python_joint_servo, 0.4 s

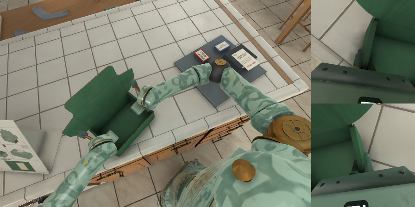R joints 82 27 -82 102 85 -102 102, 545 -81 945, 42 3 -91, 8 -100 0, 10. L joints 97 37 -101 112 86 -90 112, 522 148 944, 42 3 -91, 8 -100 1, 10. Torso joints 320. Base. Camera 236 65 1648, 33 -27 -91, -71 -71 -5
right.servo_j([1.425, 0.467, -1.426, 1.780, 1.482, -1.788, 1.773])
right.gripper.move(0.010)
left.servo_j([1.684, 0.652, -1.760, 1.951, 1.509, -1.579, 1.950])
left.gripper.move(0.010)
torso.move(0.320)
base.move(0.000, 0.000, 0.000)

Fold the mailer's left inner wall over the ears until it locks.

right.servo_j([1.435, 0.498, -1.427, 1.825, 1.496, -1.810, 1.820])
right.gripper.move(0.008)
left.servo_j([1.698, 0.638, -1.751, 1.960, 1.524, -1.585, 1.948])
left.gripper.move(0.008)
